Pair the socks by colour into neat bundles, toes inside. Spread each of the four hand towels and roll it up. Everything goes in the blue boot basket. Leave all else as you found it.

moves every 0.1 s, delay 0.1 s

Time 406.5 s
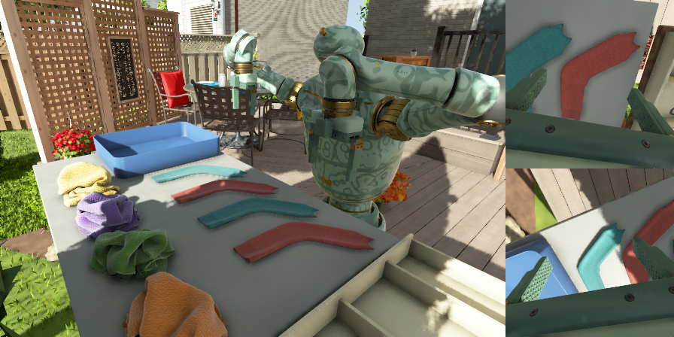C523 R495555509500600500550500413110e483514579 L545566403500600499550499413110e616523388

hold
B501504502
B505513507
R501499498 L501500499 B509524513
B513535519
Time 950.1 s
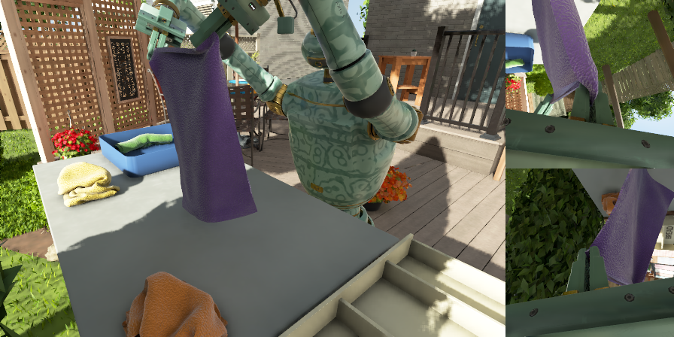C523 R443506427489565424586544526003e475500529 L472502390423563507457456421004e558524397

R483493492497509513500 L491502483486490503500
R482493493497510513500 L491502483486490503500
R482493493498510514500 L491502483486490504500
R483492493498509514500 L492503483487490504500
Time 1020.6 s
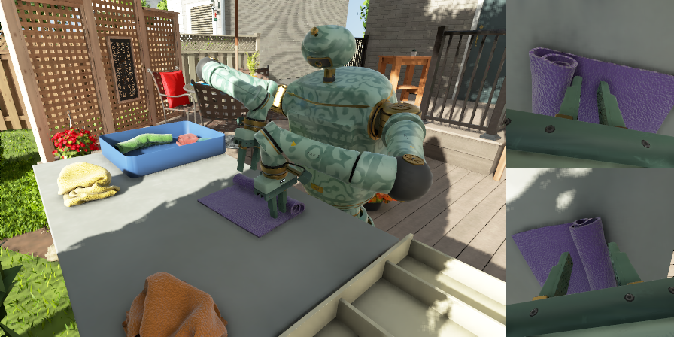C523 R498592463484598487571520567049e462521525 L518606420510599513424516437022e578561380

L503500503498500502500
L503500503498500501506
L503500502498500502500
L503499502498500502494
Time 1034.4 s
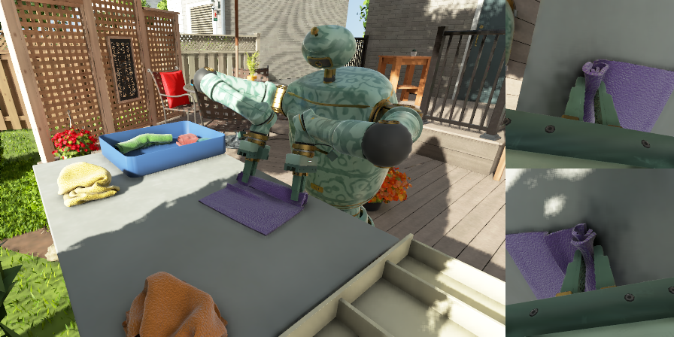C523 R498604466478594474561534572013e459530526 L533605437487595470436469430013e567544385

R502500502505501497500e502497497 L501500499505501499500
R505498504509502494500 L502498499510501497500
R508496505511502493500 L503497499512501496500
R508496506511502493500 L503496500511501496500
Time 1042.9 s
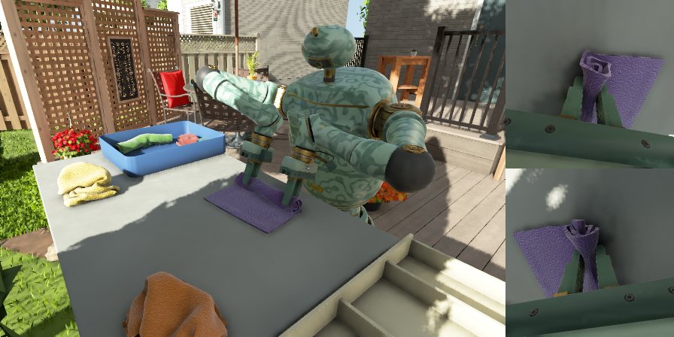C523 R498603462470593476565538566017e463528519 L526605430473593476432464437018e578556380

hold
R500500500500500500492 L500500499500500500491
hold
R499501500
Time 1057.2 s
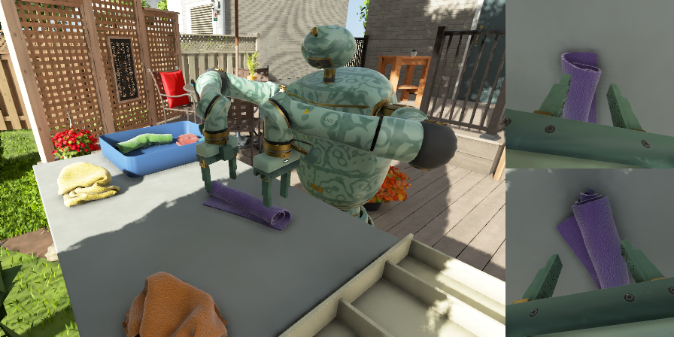C523 R482590436504600504570494571080e470528505 L516586405498600508427503432050e588541377

R520494495498499502500 L520481489499500506500
R519498492498499501505 L521482490498499505496
R519500491499499501500 L521481491498499505500
R519501491499499501505 L520481491498499505500
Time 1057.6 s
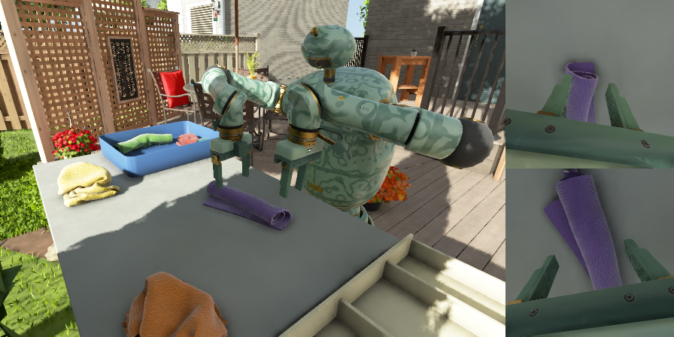C523 R491588433501600501569498572090e473526502 L525578400488599506427495432046e602539375

R519501490499499501500 L520481491497499505500
R518501491 L519482492497500505500
R512500495 L512489495
R504500499499500500500 L504497498
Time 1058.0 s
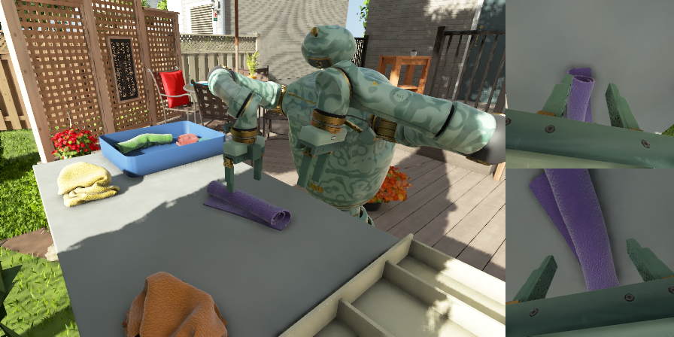C523 R498589429500600500569500573095e477527497 L533570396480598502428487431046e612538376

hold
hold
R497499505499499502493 L495507507499499500503
R493499509498498503487 L489515514497498499505
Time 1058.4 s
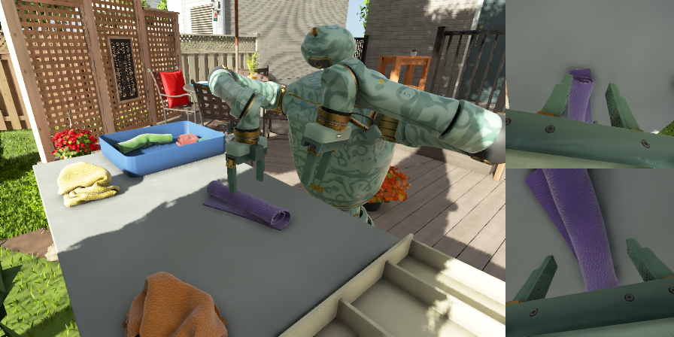C523 R498589429500600499569501573093e476526498 L533570396480598502429487431048e611539376

R490500510497498504500 L486518517496497498500
R489500510497499504493 L486518516496497499504
R490500510498499504500 L487518516497498499500
R491500510498498503494 L487517516497498499500
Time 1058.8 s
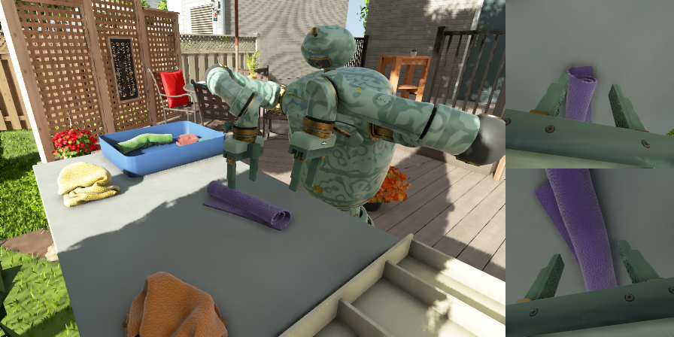C523 R494589433494600495567508574075e472525504 L527579403483598496431485429055e601539375

R490501511497498503500 L486516516496498500500
R488502513496498503495 L486514517496498500504
R488502514496498503500 L486514517496497500500
R489502513495498503494 L486514517496497500503
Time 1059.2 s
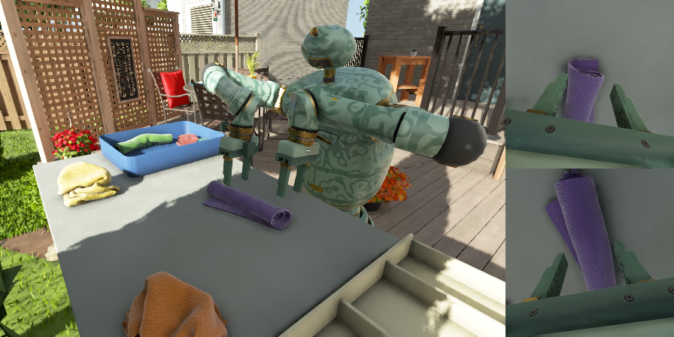C523 R489590438490599490564515576064e467525511 L521586411484598489433481428059e590540377

R489503513496498503500 L487513516496498500500
R490503512496498503500 L488512515497498500500
R494501507498498502500 L492507510498499500500
R498500503
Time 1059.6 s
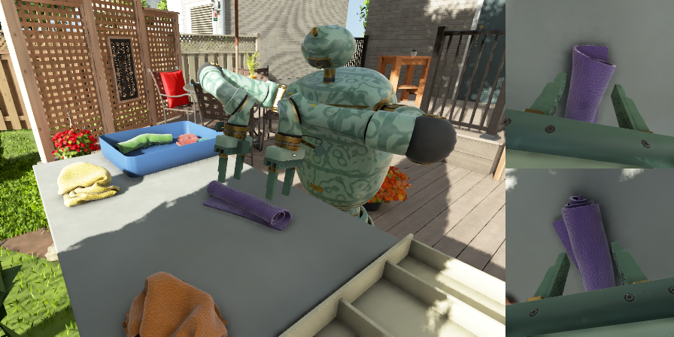C523 R484591443486597483561522576058e464525518 L515592417485598484436478427062e580540380

hold
hold
hold
hold
R508499492500501495512 L503502493503502497479
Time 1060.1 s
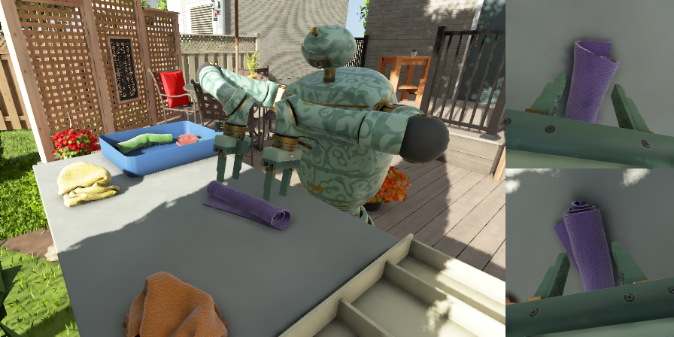C523 R484591444486598483560522577058e464525518 L515592418485597483436477427062e580540380

R515499484500502490524 L506505486506504494460
R517500481500502488500 L507506483507504493460
R517500482500502487512 L506505484507504493470
R517499482500503487500 L506505485507505493500
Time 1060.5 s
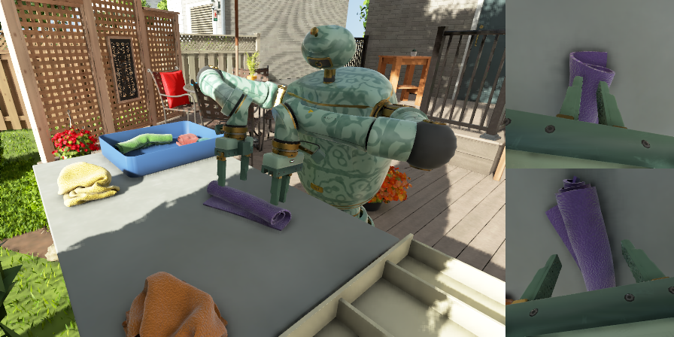C523 R490591437500599484565513575093e465530512 L517594412493599492431489429007e584543378

R517501483499503489500 L506506485506505494500
R517507486499501493500 L503510490503502496500
R516513490 L500515495
R515516492 L498518497499500499500e497515500
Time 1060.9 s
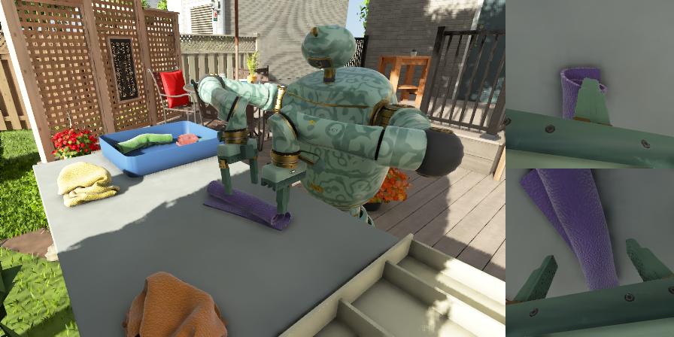C523 R497593430513598484568503573094e467536507 L519598406500600500427500432000e586547377

R514516493 L498517498
R510513497 L499513499
R504510500 L500508500
R502509501 L501506501
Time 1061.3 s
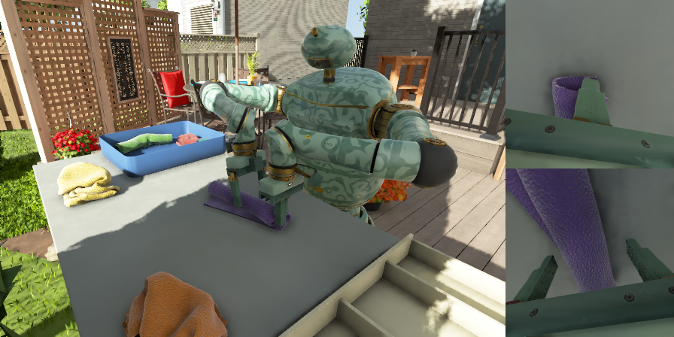C523 R502600428513598484568504573094e468539503 L518605405501600499427500432000e585552377

R501509501 L500505500
R501506501 L498503498
L496501497
L495501496
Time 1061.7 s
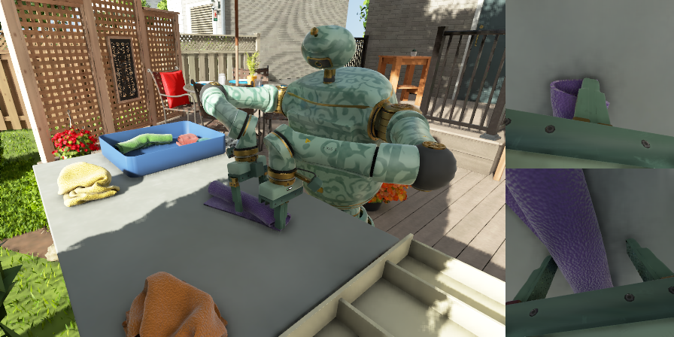C523 R502603428513598483568504573094e468541503 L517607405501600499426500432000e585553377

L494501495
L494501494
L494501494
L494500495
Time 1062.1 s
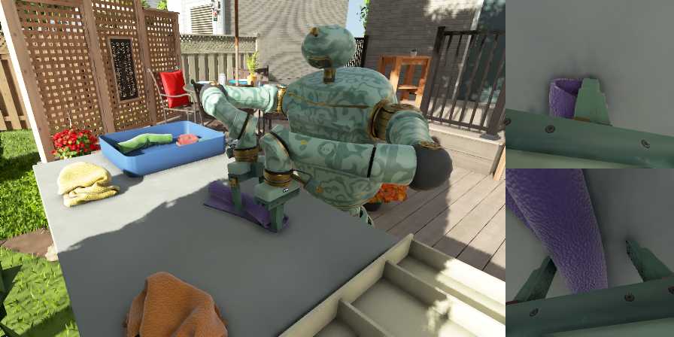C523 R502603428513598483568504573094e468541503 L515607403501600499426500432000e583553378

L494500495
L494501495
L494501495
L495500495
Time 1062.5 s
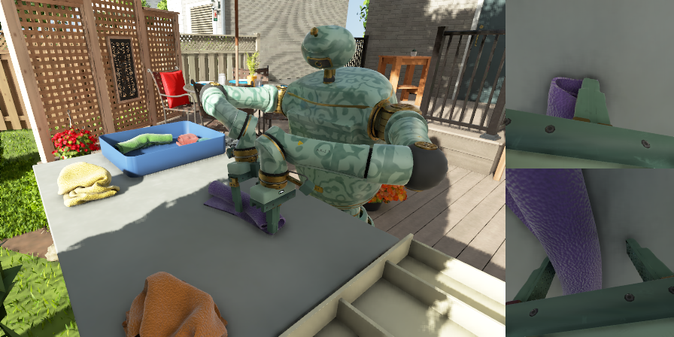C523 R502603428513598483568504573094e468541503 L512607401501600499426500432000e581553379

L495501496
L497501498
L499500499
hold
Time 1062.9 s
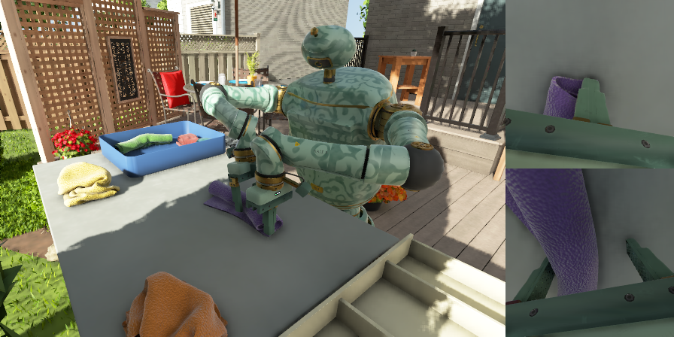C523 R502603428513598483568504573094e468541503 L510607399501600499426500432000e580553379

hold
R501499496498501498500
R503499492496502496500
R504499491495502495500 L500501500
R504498490495502495500
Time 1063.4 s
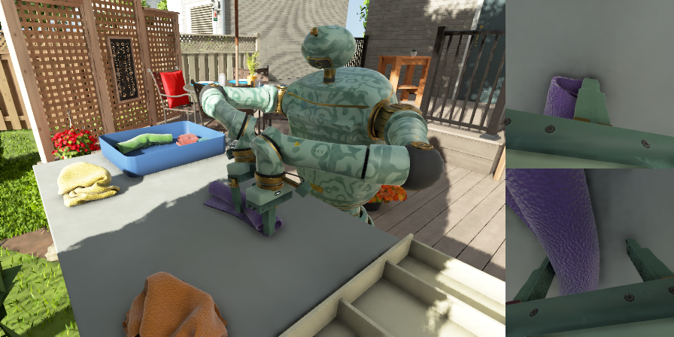C523 R503603426516597479569504572094e467543504 L510607399501600499426500432000e580553379

R504498490495502495500e499505501
R504499490495502495500
R504499491495502495500
R503499492495502496500
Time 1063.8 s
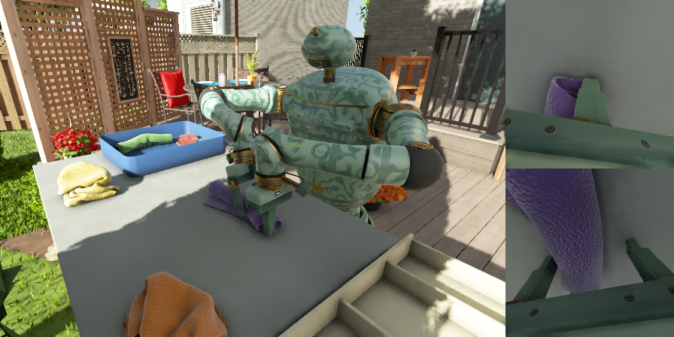C523 R505603421523593472572503569094e467546504 L510607399501600499426500432000e580553379

R504499497
R506499502499500499500
R506499504
R505500504
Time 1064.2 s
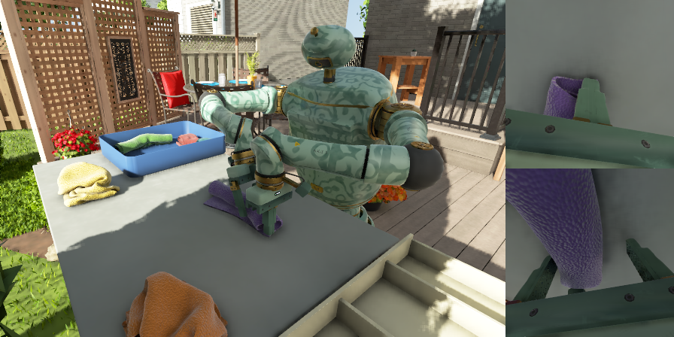C523 R507602420525591468573504569094e466547505 L510607399501600499426500432000e580553379

R506500504
R506499505
R505499505
R506500504
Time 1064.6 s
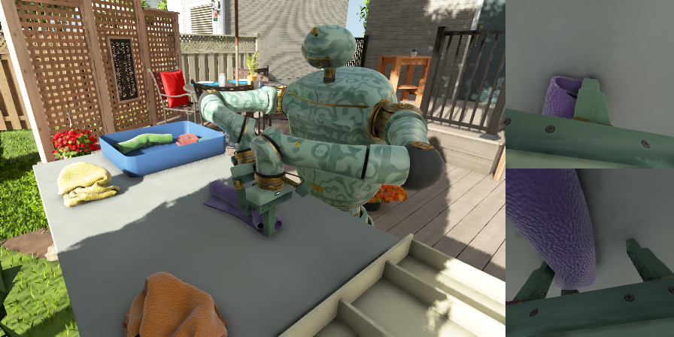C523 R509602422525591468573504568094e465547506 L510607399501600499426500432000e580553379

R506500504
R505500504
R503499503
hold
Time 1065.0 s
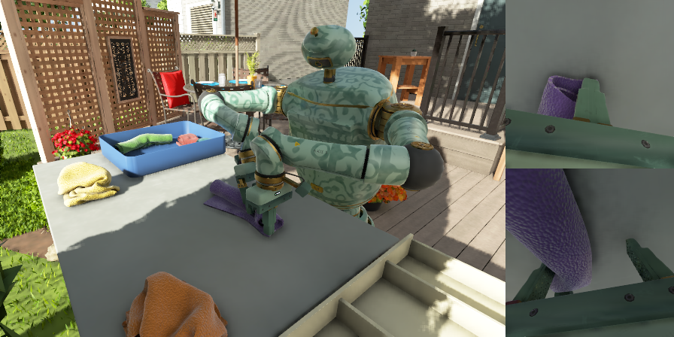C523 R511602424525591468573504569094e465547506 L510607399501600499426500432000e580553379

hold
hold
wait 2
R496494502501500501500 L500494499
R492487503 L501486499
